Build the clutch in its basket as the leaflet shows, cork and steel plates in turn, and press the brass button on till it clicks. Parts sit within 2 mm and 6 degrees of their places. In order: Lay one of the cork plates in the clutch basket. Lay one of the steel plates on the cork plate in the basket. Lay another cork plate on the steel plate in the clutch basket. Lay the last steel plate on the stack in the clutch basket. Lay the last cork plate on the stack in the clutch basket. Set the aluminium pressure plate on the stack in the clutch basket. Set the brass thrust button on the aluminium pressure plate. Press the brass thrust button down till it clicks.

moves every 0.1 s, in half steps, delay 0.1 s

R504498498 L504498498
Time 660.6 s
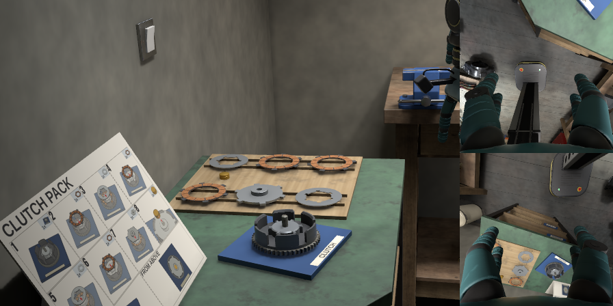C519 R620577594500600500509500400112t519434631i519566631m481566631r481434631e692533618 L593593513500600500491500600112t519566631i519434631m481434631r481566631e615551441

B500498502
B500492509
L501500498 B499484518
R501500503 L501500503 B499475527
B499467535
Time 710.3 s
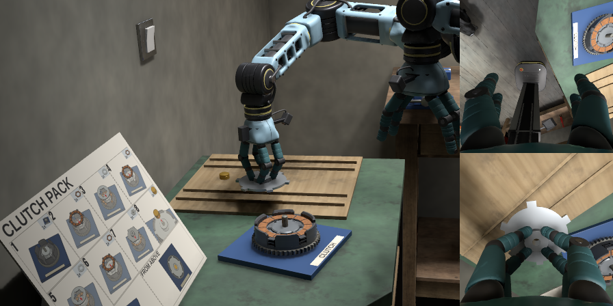C519 R509634605500600500559500419012t519487630i519514631m481515631r481485631e556558662 L577592528500600500428501570112t519566631i519434631m481434631r481566631e641551488

R525480374500480500500e454592431
R525484371499480502500e455588415
R525490371499480502500
R525494371499480502500
R525498374500480500500
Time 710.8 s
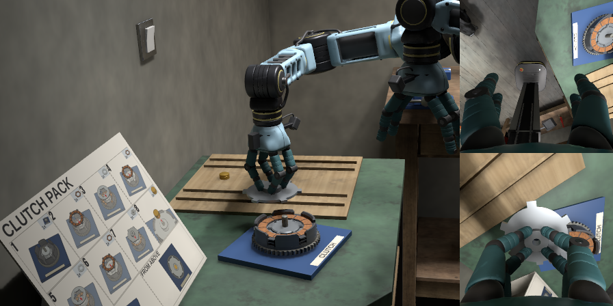C519 R514630577500600500571500429012t519487630i519514631m481515631r481485631e547576648 L577593528500600500428501570112t519566631i519434631m481434631r481566631e641551488

R524498387500482500500
R521498404500482500500
R516498430499484502500
R513498454499488502500
R508498477
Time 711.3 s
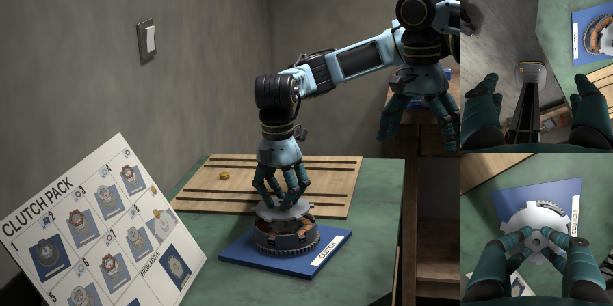C519 R517630556501600501579500439012t519487630i519514631m481515631r481485631e542585628 L577593528500600500428501570112t519566631i519434631m481434631r481566631e641551488

R506498490497496501500
hold
R503498499
hold
hold
hold
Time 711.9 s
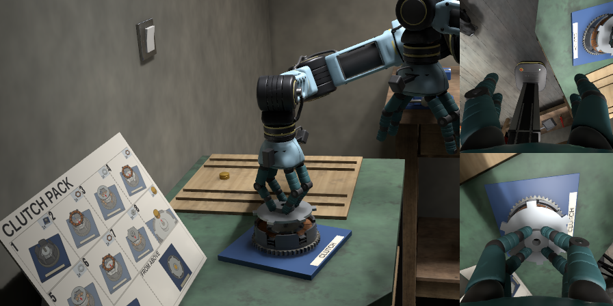C519 R518630554500600500581500441012t519487630i519514631m481515631r481485631e542586626 L577593528500600500428501570112t519566631i519434631m481434631r481566631e641551488

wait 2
R503500502
R503504502500502500500
R503508502
R503510502
R502510501
R502510501
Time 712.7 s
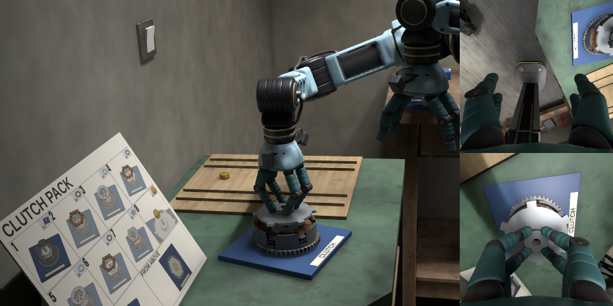C519 R518631554501600500580499440012t519487630i519514631m481515631r481485631e542586626 L577593528500600500428501570112t519566631i519434631m481434631r481566631e641551488

R503512499
R504512500
R504512500
R504510500
R503510499
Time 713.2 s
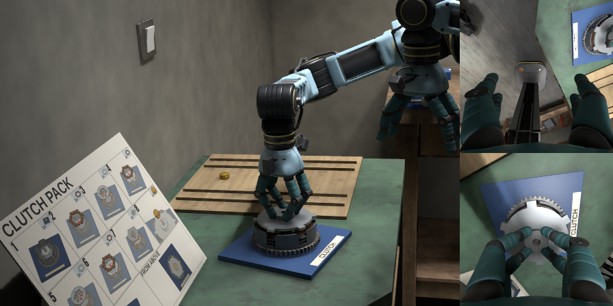C519 R518634554501600500580499440012t519487630i519514631m481515631r481485631e543587626 L577593528500600500428501570112t519566631i519434631m481434631r481566631e641551488

R503510499
R502510501
R502510501
R503508502
Ri501479490m501478490r501523489
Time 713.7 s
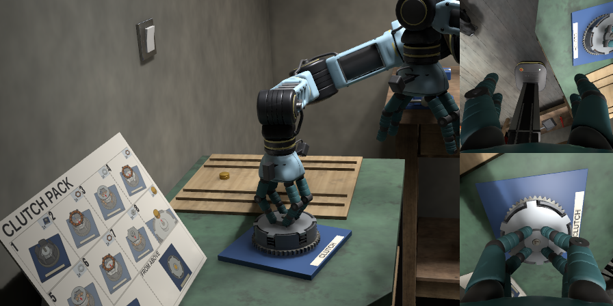C519 R518637554501600500580499440012t519487630i519514631m481515631r481485631e543588626 L577593528500600500428501570112t519566631i519434631m481434631r481566631e641551488

hold
Ri501479490m501478490r501522489
R503498499
Ri501479490m501478490r501522490
R503500499t499510496i501484493m501483493r501517493
R503498499t500503499i500494498m500494498r500506498
R503496499t500499500i500501500m500501500r500499500
Rt500497500i500503500m500503500r500497500
Rt500495500i500505500m500505500r500495500
R504494500t499488500i500511500m500511500r500489500
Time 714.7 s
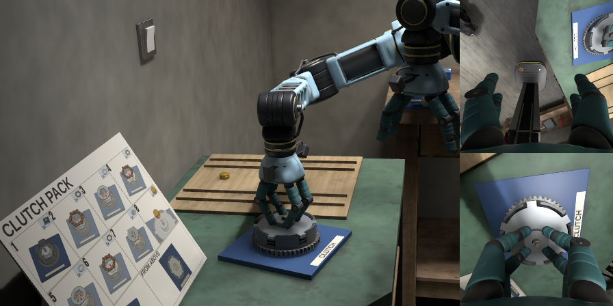C519 R518638554501600500580499440016t519484631i519517631m481518631r481483631e543588626 L577593528500600500428501570112t519566631i519434631m481434631r481566631e641551488

R503490502t499487500i500512500m500511500r500489500
R501482506t499492500i500507500m500506500r500493500
R498472515t500498500r500498500
R490464534
R482462558
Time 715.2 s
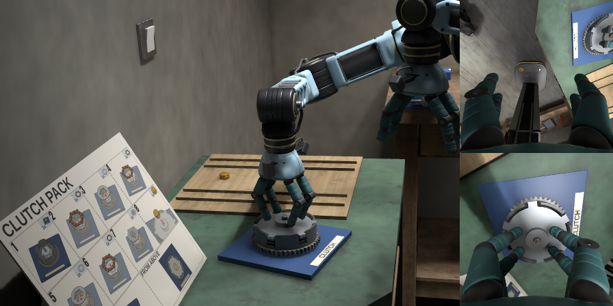C519 R517635555500600500580499440040t518472631i519528631m481528631r481472631e543587627 L577593528500600500428501570112t519566631i519434631m481434631r481566631e641551488

R472470589
R462480613
R456490629
R455496635
R456504638
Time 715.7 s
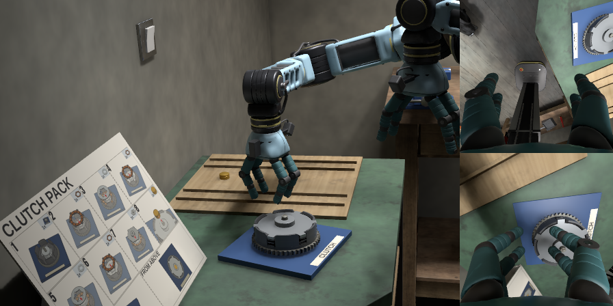C519 R511630572500600499580499440039t519473631i519528631m481528631r481473631e545580642 L577593528500600500428500570112t519566631i519434631m481434631r481566631e641551488

R454506636
R454512636
R454514636502502501500
R454516636
R454516636
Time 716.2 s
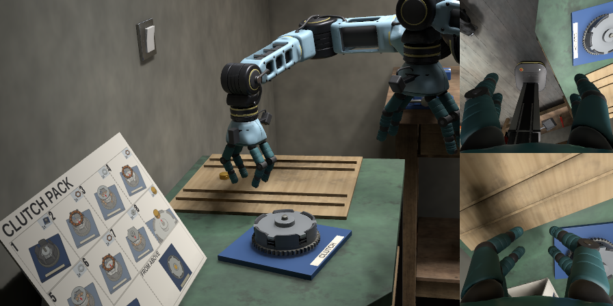C519 R502632598501600499580499440039t519473631i519528631m481528631r481473631e552567657 L577593528500600500428500570112t519566631i519434631m481434631r481566631e641552488

R454516636
R454516636
R455518635
R456522633
R461524617
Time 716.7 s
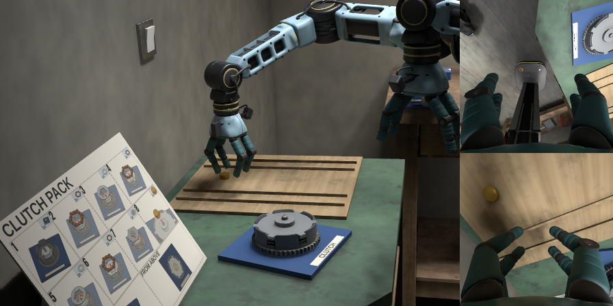C519 R491636628501600499580499439039t519473631i519528631m481528631r481473631e556558662 L577593528500600500428500570112t519566631i519434631m481434631r481566631e641552488

R470524599
R478522572
R487516546
R496510526
R500504512
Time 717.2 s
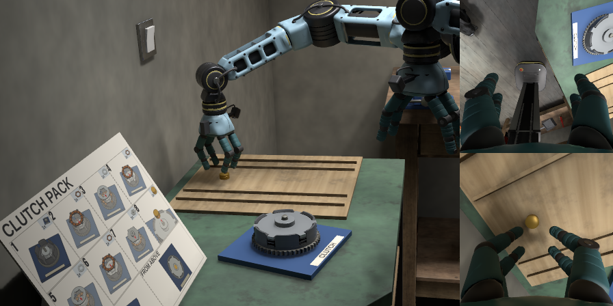C519 R484641647501600499580499439039t519473631i519528631m481528631r481473631e555561661 L577593528500600500428501570112t519566631i519434631m481434631r481566631e641552488

R502500504
hold
hold
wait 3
R503514499
R502528497
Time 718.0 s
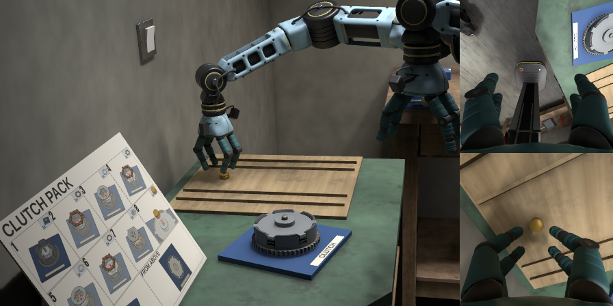C519 R483642649500600500580500439039t519473631i519528631m481528631r481473631e555561661 L577593528500600500428501570112t519566631i519434631m481434631r481566631e641552488

R502536497
R502532497
R503524499
hold
R504506500
